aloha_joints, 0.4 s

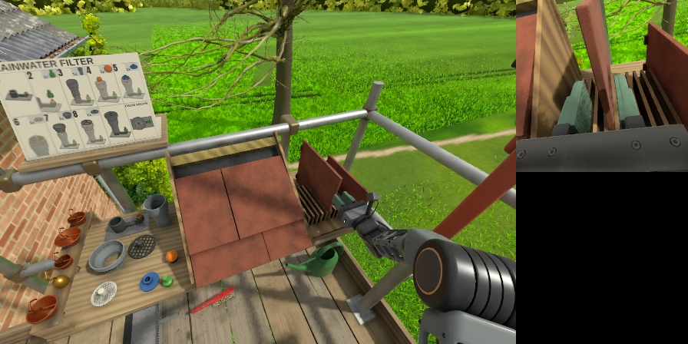R joints -31 52 94 -46 -64 24, 535 430 168, 31 95 -2, 95 -31 0, 30. Torso joints 493. Base. Head 51 42. Camera -7 232 737, 46 58 -67, 78 -62 0
[-0.544, 0.902, 1.646, -0.811, -1.113, 0.414, 0.32, 0.493, 0.000, 0.000, 0.000, 0.899, 0.728]

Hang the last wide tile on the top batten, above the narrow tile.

[-0.623, 1.016, 1.400, -0.775, -0.984, 0.484, 0.32, 0.493, 0.000, 0.000, 0.000, 0.899, 0.728]
